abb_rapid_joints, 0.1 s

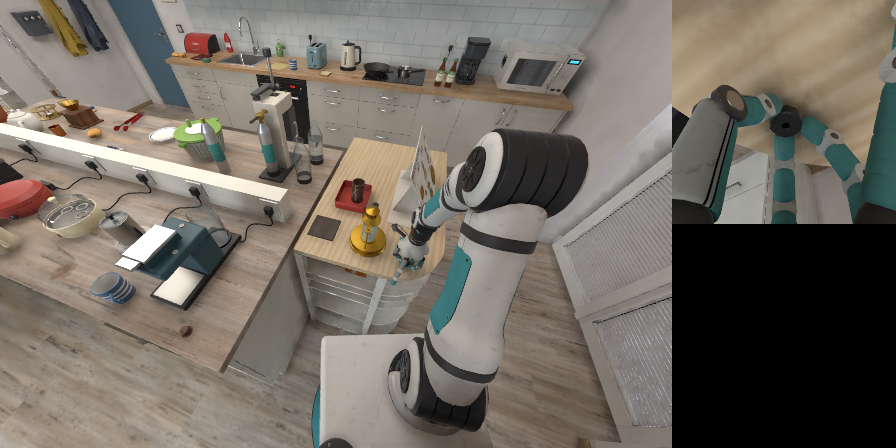R joints 14 25 126 0 29 96, 464 -100 17, 0 0 -100, -35 -94 0, 23, tips 0 -16 147, 104 -34 137, 12 17 147, -12 17 147, -106 -34 135. Torso joints 735. Base. Camera 19 184 777, 65 -2 -76, -2 -100 0
MoveAbsJ [14.2,25.2,126.0,0.4,28.7,96.1], vmax, fine, tool0;
g_MoveTo 22.6;
Set_thumb [0.0,-16.5,146.7];
Set_index [104.3,-33.9,136.7];
Set_middle [12.4,16.9,146.9];
Set_ring [-11.8,16.7,146.8];
Set_little [-106.0,-34.3,135.0];
Set_torso [734.7];
Set_base [0.0,0.0,0.0];

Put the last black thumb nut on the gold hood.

g_MoveTo 7.6;
Set_thumb [0.0,-10.2,143.3];
Set_index [101.3,-32.9,138.7];
Set_middle [8.5,12.0,144.7];
Set_ring [-8.3,11.6,143.8];
Set_little [-100.0,-32.3,139.0];
Set_base [0.1,-0.1,0.0];
